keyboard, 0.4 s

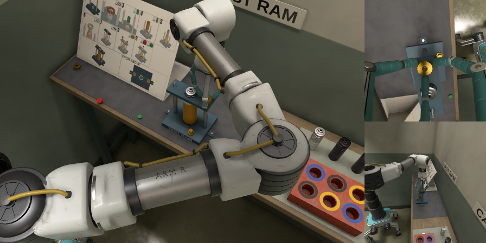R 70 765 609, 0 100 -1, -95 -1 -32, 32, tips 0 -22 199, 20 11 199, -19 11 200. Base. Camera 938, 0 82 57, 100 0 0

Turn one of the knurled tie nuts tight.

> f1 q48 x3 thumb 0 2 0 index -2 -1 0 middle 3 -2 0
